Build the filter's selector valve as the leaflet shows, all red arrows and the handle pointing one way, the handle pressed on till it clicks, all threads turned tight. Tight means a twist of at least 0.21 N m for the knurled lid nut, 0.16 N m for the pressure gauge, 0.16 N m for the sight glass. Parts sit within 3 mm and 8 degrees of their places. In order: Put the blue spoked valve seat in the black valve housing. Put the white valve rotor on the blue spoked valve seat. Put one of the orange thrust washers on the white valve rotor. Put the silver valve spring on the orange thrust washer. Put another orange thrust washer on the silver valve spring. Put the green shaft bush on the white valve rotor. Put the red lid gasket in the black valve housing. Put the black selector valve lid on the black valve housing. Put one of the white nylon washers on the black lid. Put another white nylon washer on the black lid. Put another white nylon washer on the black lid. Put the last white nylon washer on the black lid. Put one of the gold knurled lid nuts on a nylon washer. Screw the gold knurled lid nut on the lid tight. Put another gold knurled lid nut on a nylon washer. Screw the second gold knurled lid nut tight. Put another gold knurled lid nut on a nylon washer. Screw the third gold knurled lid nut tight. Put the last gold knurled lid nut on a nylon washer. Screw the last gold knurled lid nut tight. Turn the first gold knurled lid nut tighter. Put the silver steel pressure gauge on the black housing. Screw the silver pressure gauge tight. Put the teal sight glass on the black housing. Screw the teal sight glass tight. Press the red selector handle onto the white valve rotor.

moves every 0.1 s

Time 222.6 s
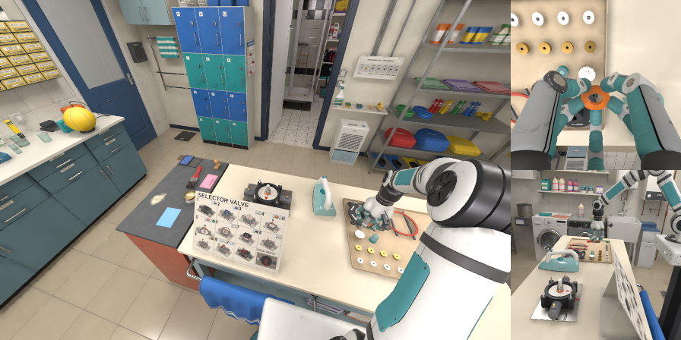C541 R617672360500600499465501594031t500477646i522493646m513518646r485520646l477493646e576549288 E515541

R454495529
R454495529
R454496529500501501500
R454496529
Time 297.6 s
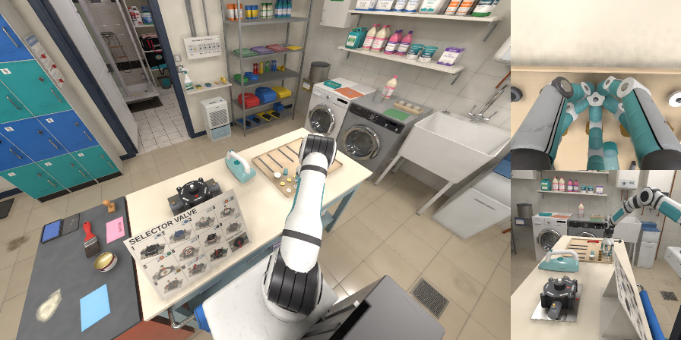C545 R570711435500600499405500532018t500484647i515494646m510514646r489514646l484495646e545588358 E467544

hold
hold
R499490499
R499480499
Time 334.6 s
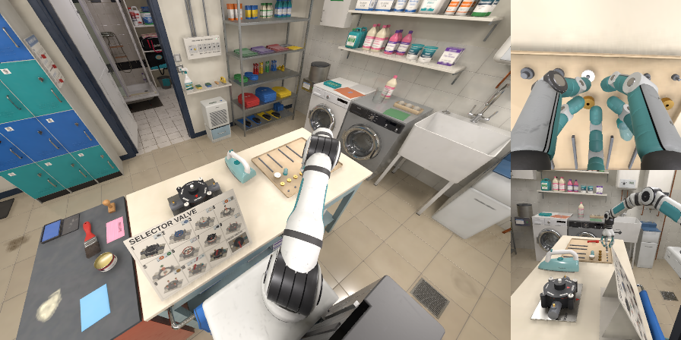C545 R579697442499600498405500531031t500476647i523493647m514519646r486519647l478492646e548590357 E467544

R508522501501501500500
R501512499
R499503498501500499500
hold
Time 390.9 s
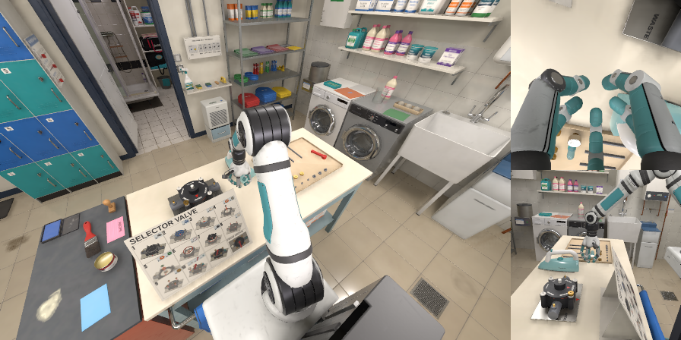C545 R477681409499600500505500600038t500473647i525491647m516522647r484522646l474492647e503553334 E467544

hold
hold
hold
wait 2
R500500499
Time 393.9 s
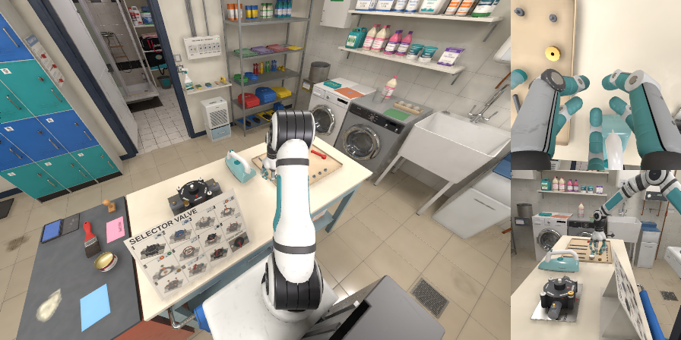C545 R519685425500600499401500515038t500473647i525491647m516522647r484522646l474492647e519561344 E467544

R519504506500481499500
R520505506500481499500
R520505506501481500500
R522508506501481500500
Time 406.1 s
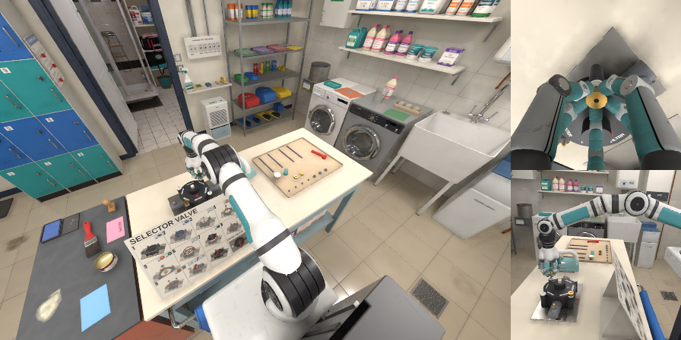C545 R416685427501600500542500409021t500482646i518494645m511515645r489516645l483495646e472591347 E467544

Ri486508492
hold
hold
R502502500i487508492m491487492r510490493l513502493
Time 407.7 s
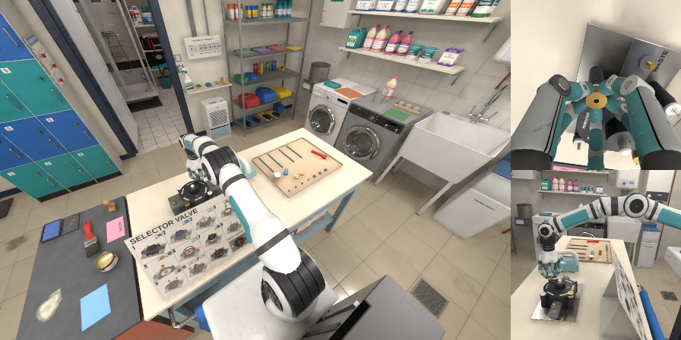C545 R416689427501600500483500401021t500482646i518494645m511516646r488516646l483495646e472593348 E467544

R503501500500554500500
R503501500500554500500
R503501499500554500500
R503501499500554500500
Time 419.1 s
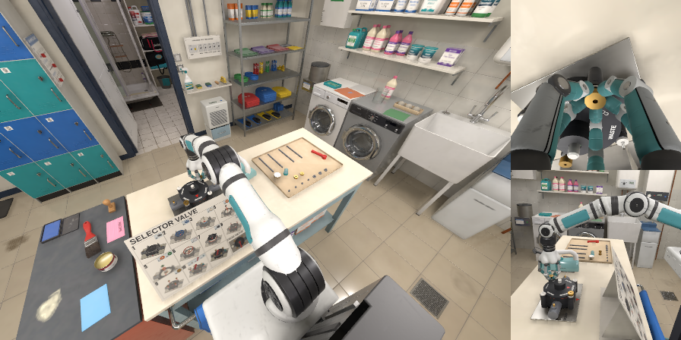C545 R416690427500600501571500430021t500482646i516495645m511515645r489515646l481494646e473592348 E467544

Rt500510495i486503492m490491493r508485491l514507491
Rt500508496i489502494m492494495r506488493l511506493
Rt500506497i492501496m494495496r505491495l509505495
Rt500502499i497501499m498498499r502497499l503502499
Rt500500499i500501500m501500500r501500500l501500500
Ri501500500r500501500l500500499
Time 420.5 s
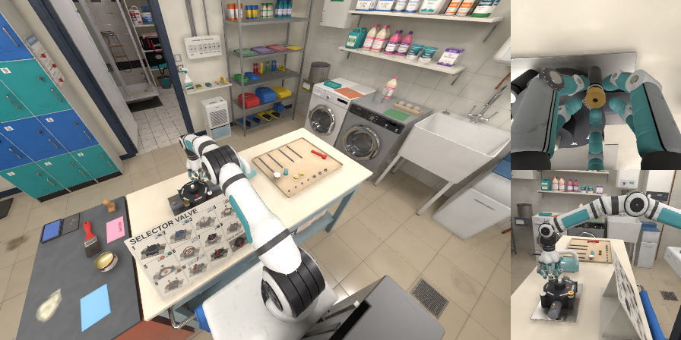C545 R416690427500600501596500471038t500472646i526492646m516521646r484522646l474491646e472592348 E467544

R502499499500448500500m500501501
R502499499500448500500
R502499499500447500500
R501499499500447500500
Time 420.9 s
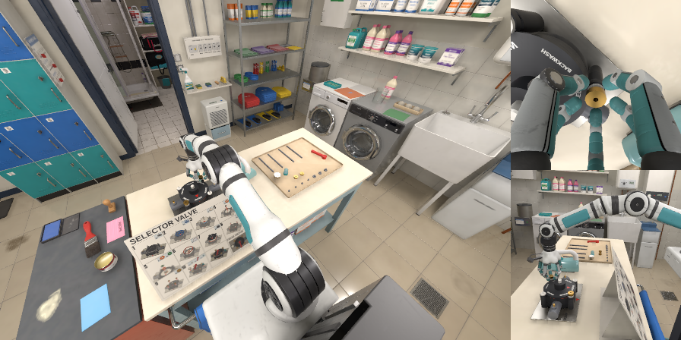C545 R416690426500600501588500547039t500472647i526492646m516522647r484522647l474491646e472592348 E467544

R501499499500447501500
R502499499500448501500
R502498500500448500500
R502498500500447500500
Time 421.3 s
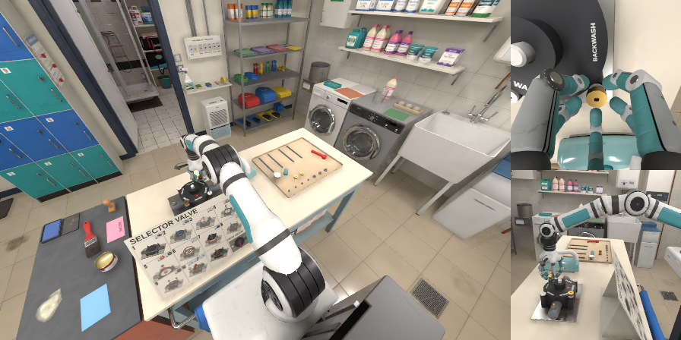C545 R416689426499600500529500596039t500472647i526492646m516522647r484522647l474491646e473591348 E467544

R502499499500447500500
R502499499500448500500
R501499500500448500500
R502499500500447500500
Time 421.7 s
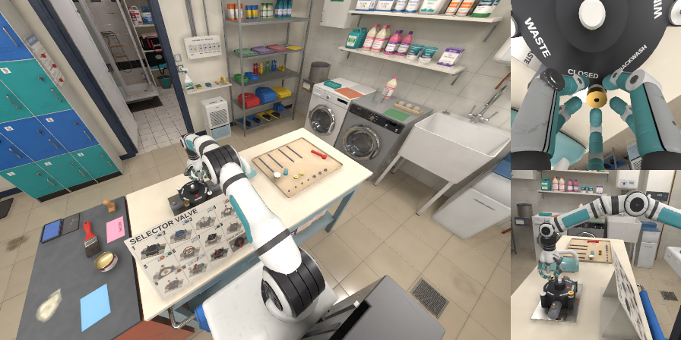C545 R416690427499600499453500588039t500472647i526492646m516522647r484522647l474491646e473592348 E467544

R502499500500447500500
R502499500500448500500
R502499499500448500500
R501499500500447500500
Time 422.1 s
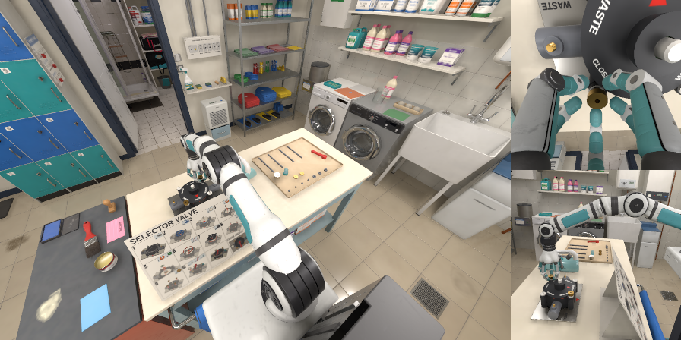C545 R417690426500600499405500530039t500472647i526492646m516522647r484522647l474491646e473593348 E467544

R501498500500447500500
R501499500500448500500
R501499499500448500500
R501499499500447500500
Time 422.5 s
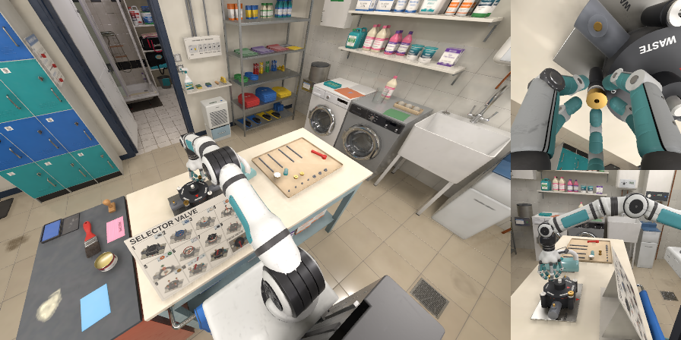C545 R417690427501600499411500454039t500472647i526492646m516522647r484522647l474491646e472594348 E467544

R501499499500447500500
R501499499500448500500
R501499500500448500500
R501499500500447500500
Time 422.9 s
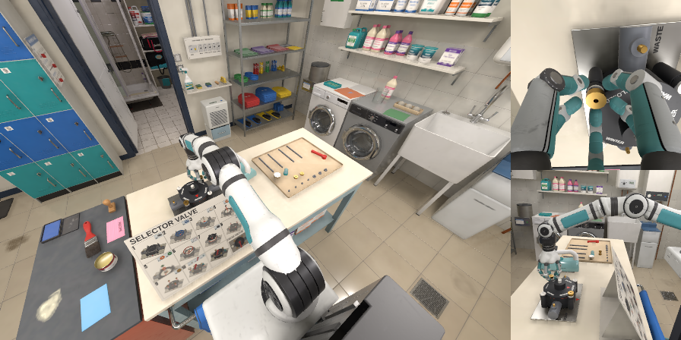C545 R416690427502600500470500405039t500472647i526492646m516522647r484522647l474491646e472594348 E467544

R502499499500447501500
R502499499500447501500
R501498500500451500500
R501498500501469500500
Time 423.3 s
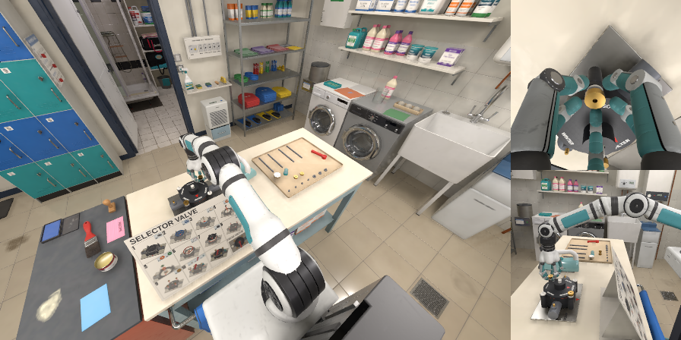C545 R416690427501600500541500409039t500472647i526492646m516522647r484522647l474491646e472593348 E467544

hold
hold
hold
Rt500502500i499500501m499498500r501498500
Rt500505500i496501501m497495500r503496500l504502501
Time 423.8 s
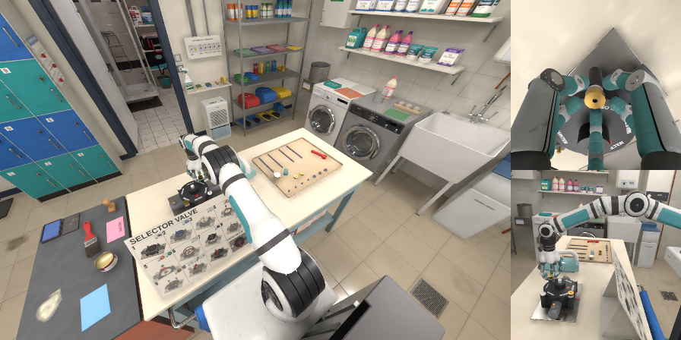C545 R416689427501600501544501410037t500473647i526492647m516522647r484522647l474491646e472592348 E467544

R501499499t500505500i496501500r503496500l504502500
R501499499500501500500t500505500i494502500m497495500r503496500l504502500
R501499499500502500500t500505500i494502500m497496500r503496500l506502500
R501499500500503500500
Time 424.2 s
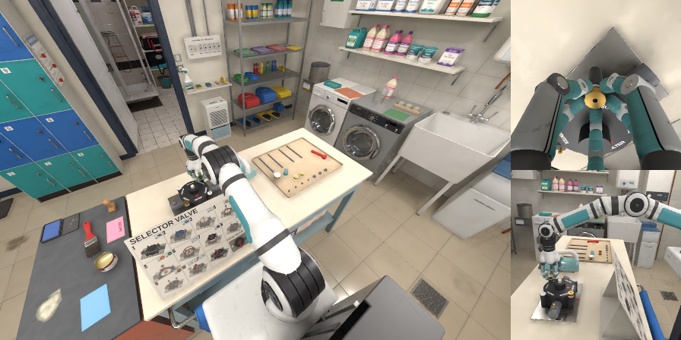C545 R416690427501600501542500409026t500480647i520494647m512517647r487518647l479493647e472592348 E467544

R501499500500504500500t500505497i493502496m495493496r505493496l508502496
R502499500500509500500t500509495i488504492m492489492r508488492l512504493
R502499500500526500500t500507495i490503493m493490493r507489493l510503493
R502498500500543501500t500505497i493503496m495494496r505492495l507502496
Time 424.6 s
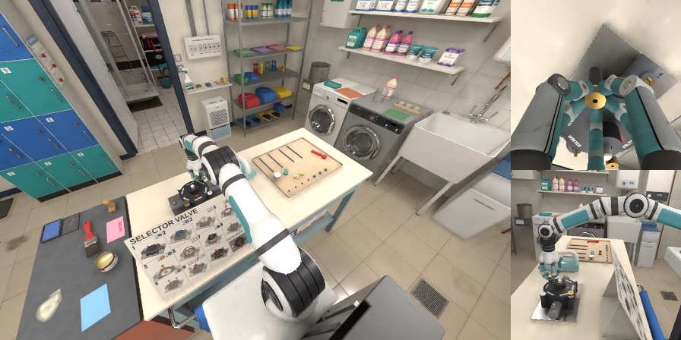C545 R416690427502600500516500401022t500481645i517494645m511514646r489517646l481494646e472593348 E467544

R502498500500551501500t500508496i490505495m493491494r507489493l511503494
R502498500500552500500t500512494i485506491m489487490r510484490l516505491
R502498500500553500500t500515492i481508488m487483487r513480486l521506487
R502498500500553500500i480508487m486482486r513479485l521506487
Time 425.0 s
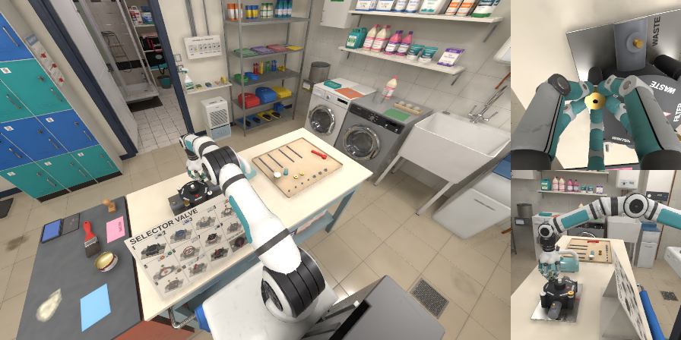C545 R417690427501600499450500413021t500482645i517494645m511514646r489517646l482495645e472593348 E467544

R502498500500553500500i481508488
R502498500500553500500i482507488m487483487r512480486l520505488
R502498500500552500500t500513492l519505488
R503498500500552500500t500513493i483507489m488483488r511480487
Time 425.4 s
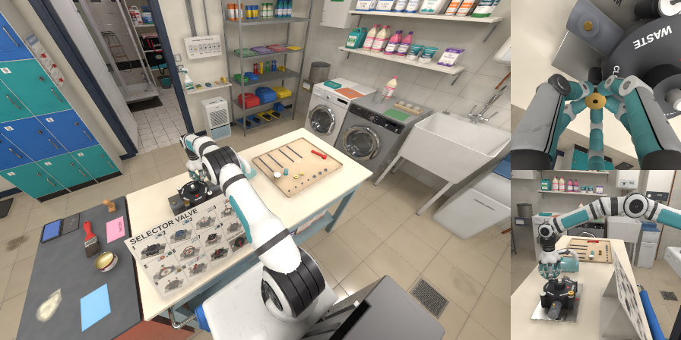C545 R416690426500600499402500483021t500482645i516494645m510514645r489517646l482495645e472594349 E467544

R503498500500553500500
R503498500500553500500
R503498500500553500500
R503498500500553500500i484508489l518505489
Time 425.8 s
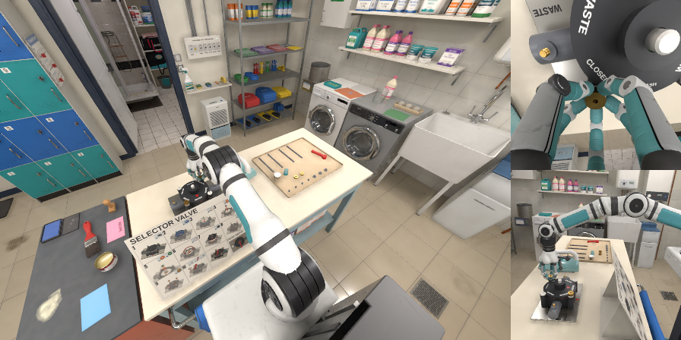C545 R416690426499600499418500558021t500482645i517494645m511514646r489516646l482495645e473593348 E467544

R503498500500553500500
R503498500500553500500
R503498499500552500500
R503498499500552500500
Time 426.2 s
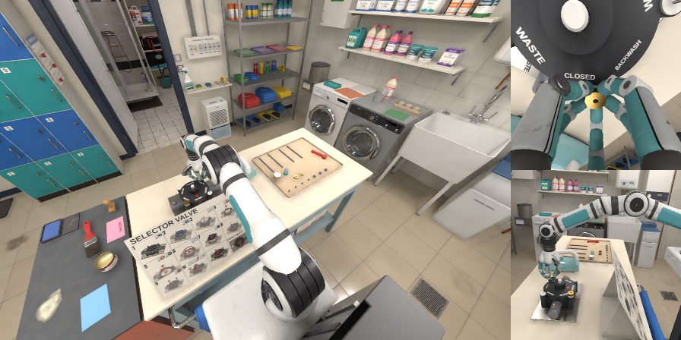C545 R416690426499600500473500596021t500482645i517494645m511514646r489516646l482495645e473592348 E467544

R503498499500553500500
R503498499500553500500
R503498499500553500500t500513493i484509490m487485488r510481487l517504490
R503498499500553500500
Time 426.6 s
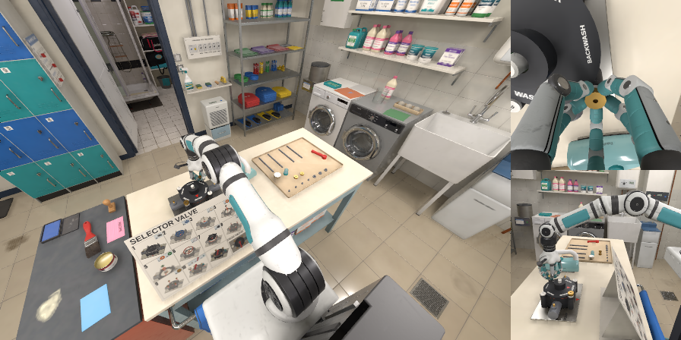C545 R416690426499600501557500582021t500482645i517494645m511514646r489516646l482494645e473591348 E467544

R503498499500552500500
R502498499500552500500
R502498499500553500500
R502498499500553500500
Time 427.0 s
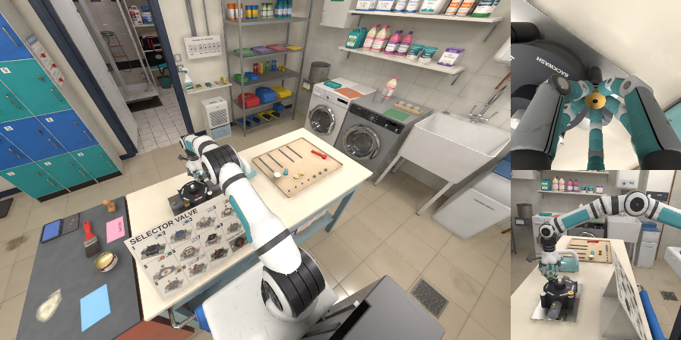C545 R416690427500600501598500518021t500482646i517494645m510514645r489516646l482494645e473592348 E467544

R502498499500553500500
R502498499500553500500
R502498499500552500500
R502498499500549500500i485508491m489485489r510481488l517506490
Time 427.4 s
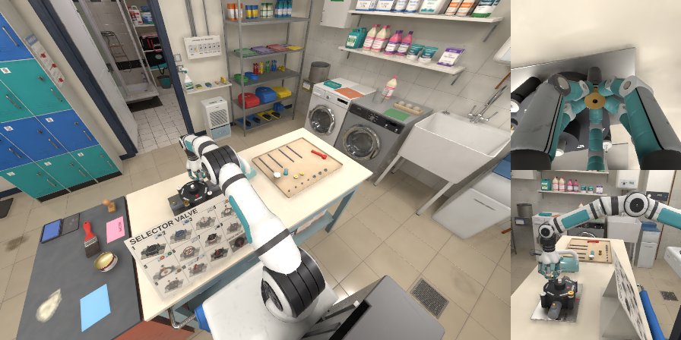C545 R416690427501600501588500452021t500482646i517494645m510514645r489516646l482494645e472592348 E467544

R502498499500531500500
R502498499500511500500
Rt500511494i489507493m491487492r508484490l514505492
Rt500508495i492506495m493490494r507486492l511504494
Rt500506496i494504496m495492495r505490494l508503495
Rt500502499i498502499m498497498r502496498l503501499
R501498500t500501500i499500500m500501500r500501500l500501500
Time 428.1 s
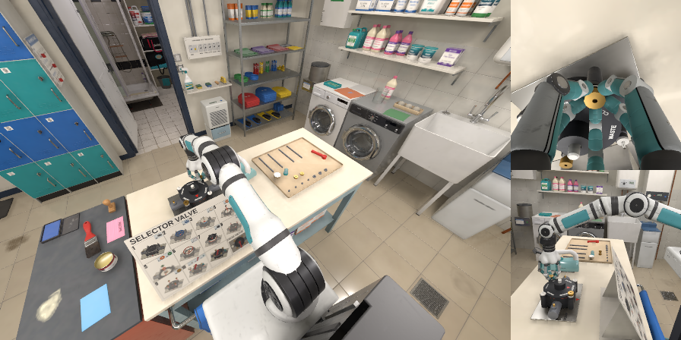C545 R416690427501600501571500430022t500481645i517494645m510515646r488516646l481493645e472593348 E467544

Rt500500501i501500500l500501500
R501498499500499501500t500499500m500501500l500500499
R501499499500498501500i501500499m500500499r500500499l500500499
R502499499500498500500t500497499i503499499m502502499r498502499l497499499
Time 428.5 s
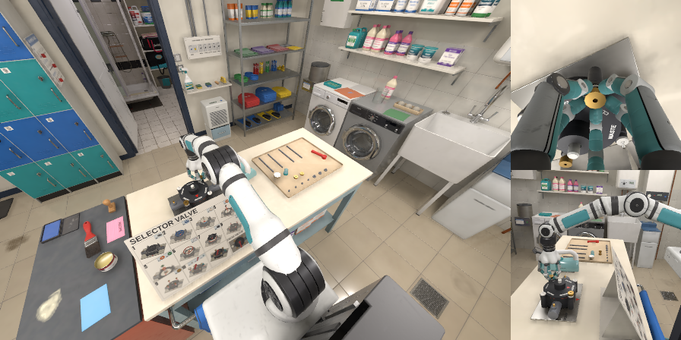C545 R416690427500600501572500430025t500479646i519494646m511516646r487518646l480493646e472592348 E467544

R502499499500496500500t500494500i507498500m504505500r496504500l494498500
R501499500500491500500m505506501r496505501l493498501
R501499500500474500500i505499501m504504501r498503501l496499501
R501499499500457500500
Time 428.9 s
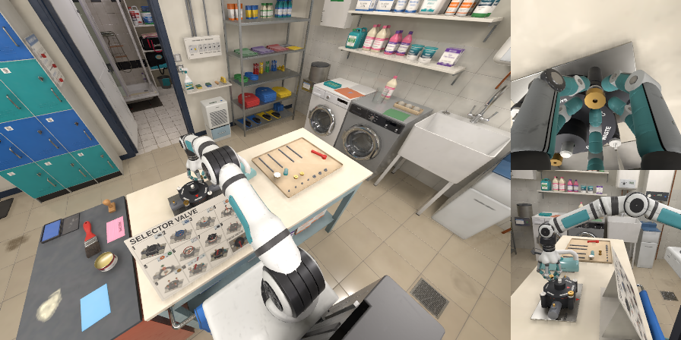C545 R416690427501600501580500440036t500474646i524492646m515521646r484521646l474492646e472593348 E467544

R501498499500449500500t500499500l500500501
R502498499500448500500
R502499499500447500500
R502499499500447500500
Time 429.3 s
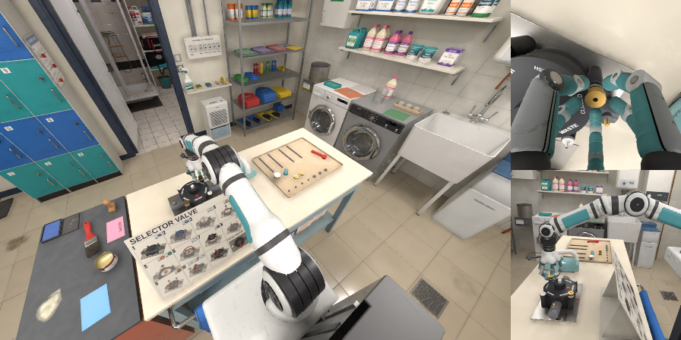C545 R416690427500600501598500520038t500473646i526492646m516522646r484522647l474492647e472592348 E467544

R501499499500448500500
R501499499500448501500
R502499499500447501500
R502499500500447500500
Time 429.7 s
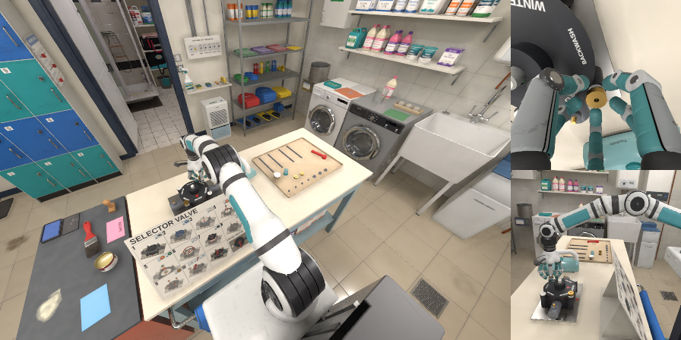C545 R416690426499600501556500583038t500473646i526492646m516522646r484522647l474492647e473591348 E467544

R502499500500448500500
R502499499500448500500
R502498499500447500500
R502499500500447500500
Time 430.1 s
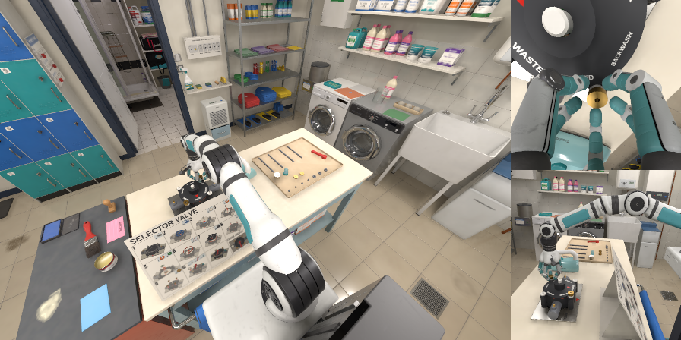C545 R416690426499600500491500600038t500473646i526492646m516522646r484522647l474492647e473592348 E467544

R502499500500448500500
R502499500500448499500
R501499500500447499500
R501499499500447500500
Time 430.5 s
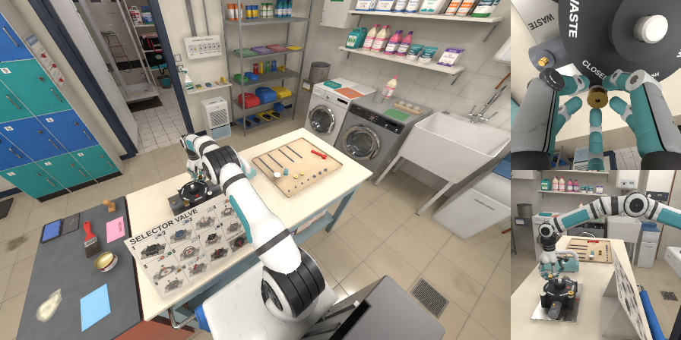C545 R417690427500600499417501556038t500473646i526492646m516522646r484522647l474492647e472593348 E467544

R501498500500448501500
R502498500500448500500
R502499500500447500500
R501499499500447500500
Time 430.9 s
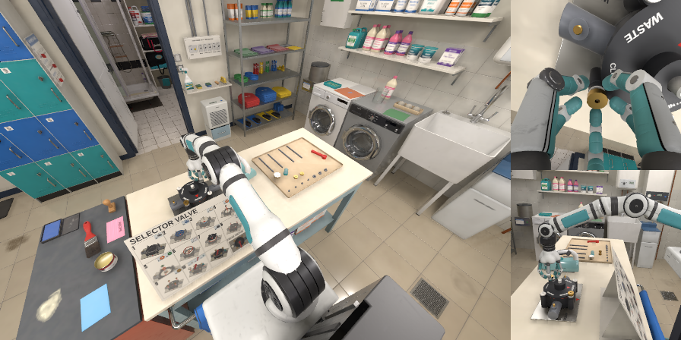C545 R417690427500600499400500491038t500473646i526492646m516522646r484522647l474492647e472593348 E467544

R501499499500448500500
R501499499500448500500
R501499500500447500500
R501499500500447500500
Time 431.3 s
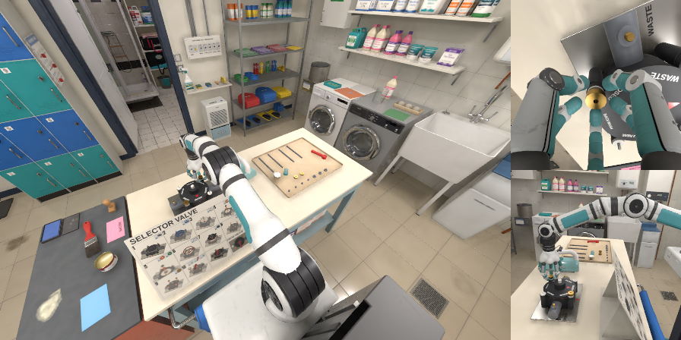C545 R417690427501600499444500417038t500473646i526492646m516522646r484522647l474492647e472594348 E467544

R501499499500447500500
R501499499500448500500
R501499499500448500500
R501499500500451500500
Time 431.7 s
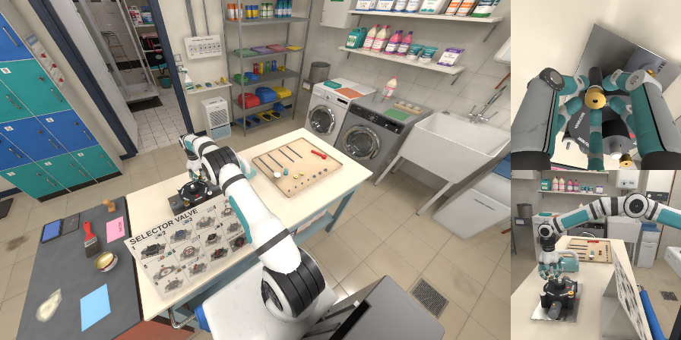C545 R416690427502600500518500402038t500473646i526492646m516522646r484522647l474492647e472593348 E467544

R501499500500469501500
R501498500500489501500
R502498499
hold
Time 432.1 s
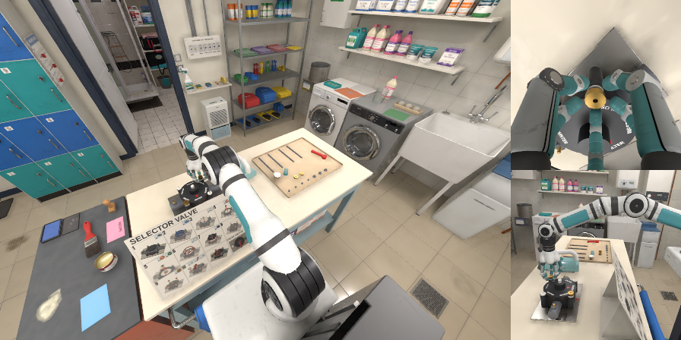C545 R416690427501600500544500410038t500473646i526492646m516522646r484522647l474492647e472593348 E467544

R501499500500500500500
R501499500
hold
Rt500501500i500500501m499499500r501499500l502501500
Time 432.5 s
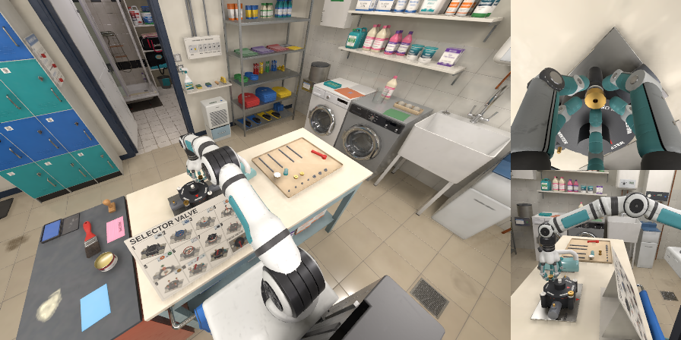C545 R416690427501600500544500410038t500473646i526492646m516522646r484522647l474492647e472593348 E467544

Rt500504500i497501501m497497500r503496500l505502500
Ri496501500
R502499499500501500500t500504500i495501500m497496500r503496500l505502500
Rt500504500i495501500m497496500r503496500l505501500
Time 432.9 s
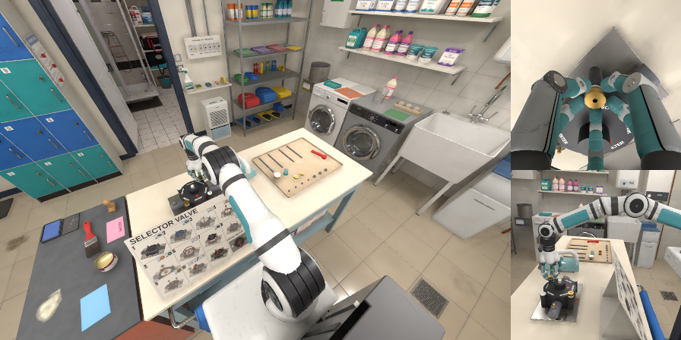C545 R416690427501600500544500410029t500477646i522493647m513518646r487518647l478493647e472593348 E467544

R501499500501501500500t500504500i495501500m497496500
R501499500501502500500t500501500i499500500m500499500r501499500l502500499
R502499500500505500500t500504498i493503496m496494496r505493496l510503495
R502499500500510500500t500508495i486505491m491488491r509487491l516505490
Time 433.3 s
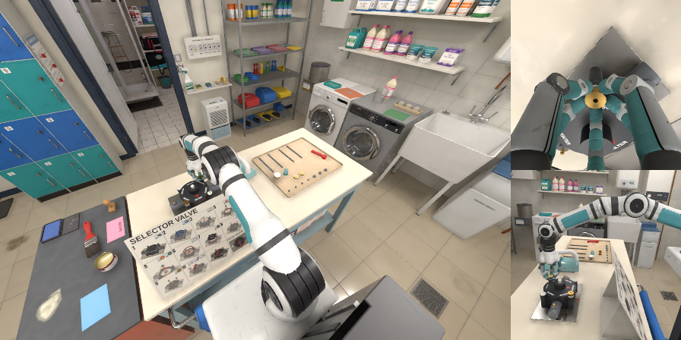C545 R416690427501600501538500408023t500480646i518494646m512516646r488516646l480494647e472593348 E467544

R502499500500526500500t500507496i488504493m492490493r508489492l515505492
R502498500500542501500t500510495i485505491m489487491r510485490l519506489
R502498500500551501500t500514492i479507486m485483486r513480485l524508484
R502498500500553500500t500517489i475508482m483479482r516477481l528509480
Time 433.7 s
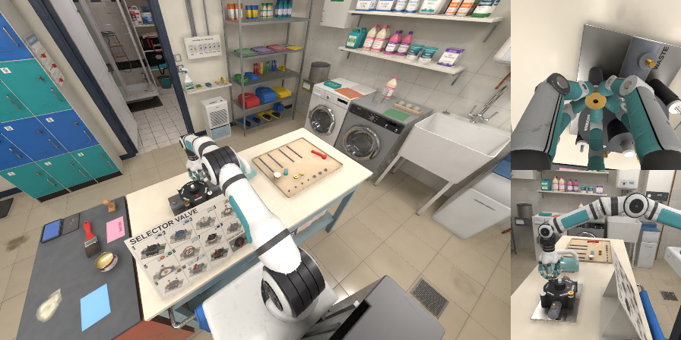C545 R416690427501600500477500403021t500482644i517495645m512514645r489516646l482494646e472593348 E467544

R502498500500553500500t500516490i476508483l527509481
R502498500500552500500m483480483r515477482
R503497500500552500500i475507483m481479482r515476481l527509481
R503498500500553500500t500516490i474508482m481479481r516475480l528510480
